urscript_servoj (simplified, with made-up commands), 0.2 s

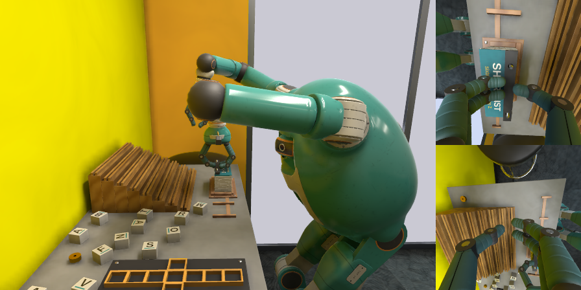R joints 126 93 -75 124 106 -91 -117, 436 -264 203, 17 -1 -99, -98 5 -17, 11, tips 0 -15 145, 12 13 146, -12 14 146. L joints 123 35 -80 111 -81 82 100, 367 -56 83, -1 -4 -100, 100 -5 -1, 11, tips 0 16 130, 12 -12 131, -12 -12 131. Torso joints 384. Base. Camera 423 943 414, -5 -97 -24, -100 6 -1
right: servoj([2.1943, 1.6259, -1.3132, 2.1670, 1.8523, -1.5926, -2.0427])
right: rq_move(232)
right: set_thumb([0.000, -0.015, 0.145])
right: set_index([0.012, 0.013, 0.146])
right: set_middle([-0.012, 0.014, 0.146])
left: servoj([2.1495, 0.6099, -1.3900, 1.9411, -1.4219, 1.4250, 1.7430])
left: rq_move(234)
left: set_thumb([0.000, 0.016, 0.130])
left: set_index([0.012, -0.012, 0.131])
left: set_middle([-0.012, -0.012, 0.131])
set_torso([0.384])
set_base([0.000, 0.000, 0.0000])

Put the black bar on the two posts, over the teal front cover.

right: set_thumb([0.000, -0.014, 0.145])
left: rq_move(225)
left: set_thumb([0.000, 0.018, 0.130])
left: set_index([0.012, -0.015, 0.131])
left: set_middle([-0.012, -0.015, 0.131])
